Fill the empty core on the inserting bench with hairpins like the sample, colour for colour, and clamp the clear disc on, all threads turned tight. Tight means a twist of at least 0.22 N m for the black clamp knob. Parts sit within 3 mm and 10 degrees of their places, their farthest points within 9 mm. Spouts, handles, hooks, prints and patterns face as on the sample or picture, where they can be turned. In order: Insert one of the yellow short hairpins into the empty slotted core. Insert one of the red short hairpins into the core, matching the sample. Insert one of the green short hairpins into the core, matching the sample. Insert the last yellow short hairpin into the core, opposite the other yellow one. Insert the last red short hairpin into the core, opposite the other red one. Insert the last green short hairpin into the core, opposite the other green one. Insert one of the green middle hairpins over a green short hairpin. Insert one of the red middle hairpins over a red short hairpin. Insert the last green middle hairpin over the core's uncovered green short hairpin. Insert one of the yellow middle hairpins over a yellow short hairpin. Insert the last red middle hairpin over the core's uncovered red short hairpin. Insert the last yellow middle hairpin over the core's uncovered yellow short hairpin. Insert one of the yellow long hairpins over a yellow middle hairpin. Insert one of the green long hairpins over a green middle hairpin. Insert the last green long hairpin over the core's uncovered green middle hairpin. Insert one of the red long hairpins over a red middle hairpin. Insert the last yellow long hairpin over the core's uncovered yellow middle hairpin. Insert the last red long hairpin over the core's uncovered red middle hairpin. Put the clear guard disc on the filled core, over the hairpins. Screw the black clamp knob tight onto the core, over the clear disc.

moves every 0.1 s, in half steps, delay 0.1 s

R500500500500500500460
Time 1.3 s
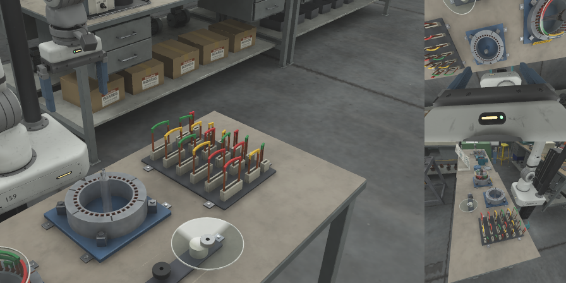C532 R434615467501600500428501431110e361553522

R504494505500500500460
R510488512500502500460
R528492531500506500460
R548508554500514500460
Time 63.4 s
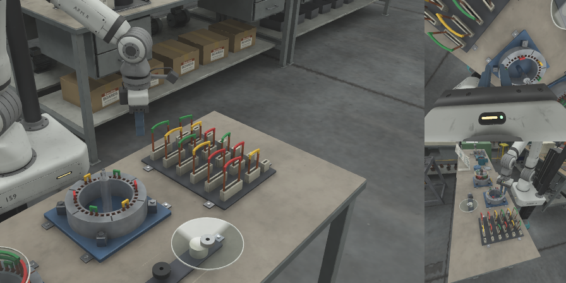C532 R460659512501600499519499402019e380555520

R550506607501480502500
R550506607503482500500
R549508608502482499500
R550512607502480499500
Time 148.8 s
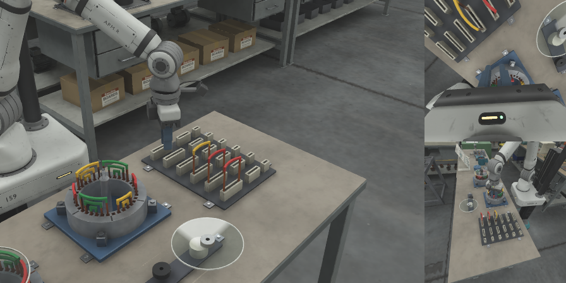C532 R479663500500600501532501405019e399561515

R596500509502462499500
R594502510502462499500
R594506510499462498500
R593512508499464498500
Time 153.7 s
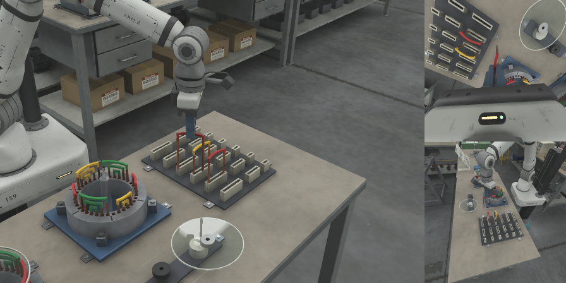C532 R491652495501600501487501401004e405564513

R461490488501538502500
R461490488501538502500
R461490488500540500500
R461490488500540500500
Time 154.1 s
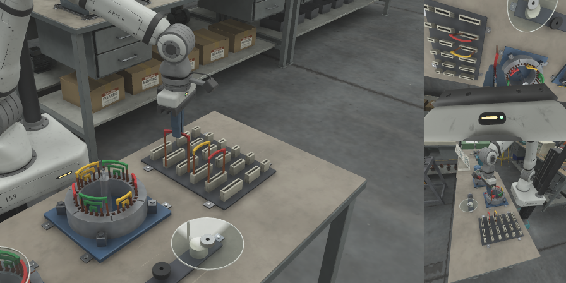C532 R483650492501600501460502408004e398561513

R461490488500538500500
R461492488500538500500
R461492488500538500500
R461492488500540500500
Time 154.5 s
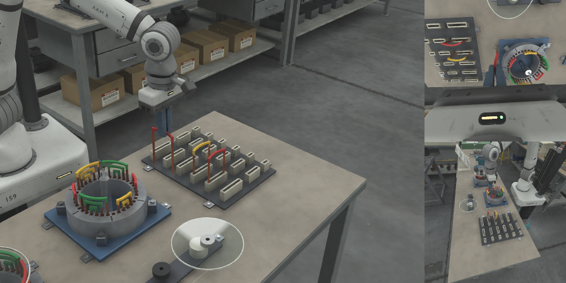C532 R475649490502600501436502423004e391558514

R461492488500540500500
R461492488501538502500
R461494488501538502500
R461496488500536500500
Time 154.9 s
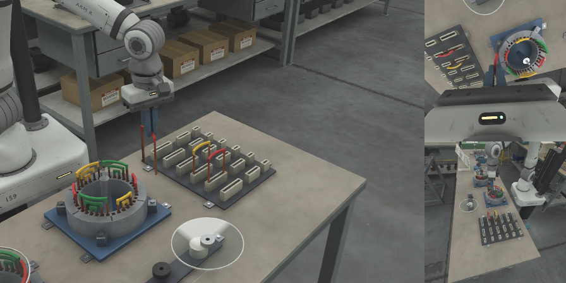C532 R467647487502600501417502444004e384556514

R461498488500534500500
R467502491500524500500
R474508493500514500500
R486506496
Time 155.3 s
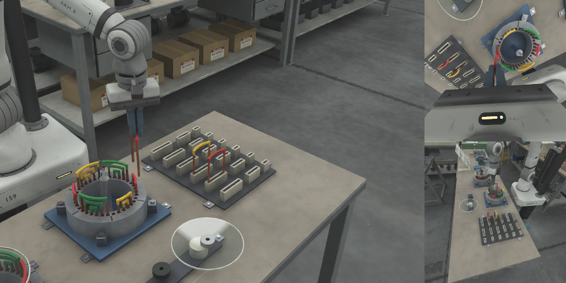C532 R459647485502600501406502465004e378555516

R495502497
hold
hold
R500512500
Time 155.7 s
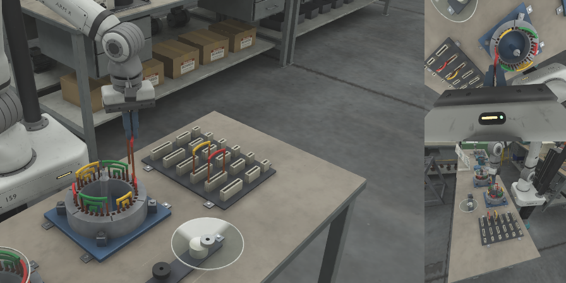C532 R458648485502600501406502467004e377555516

R500526500
R500550500
R500562500
R500558500
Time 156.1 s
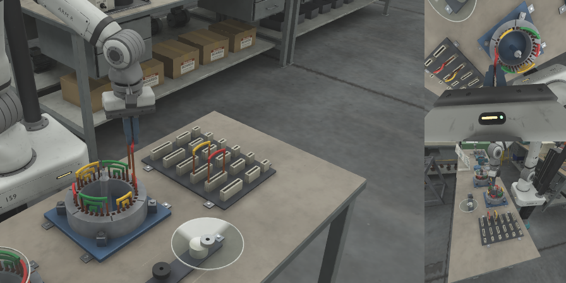C532 R458653485502600501406502467004e379555515

R500544500
R498532501
R500526500
R500526500
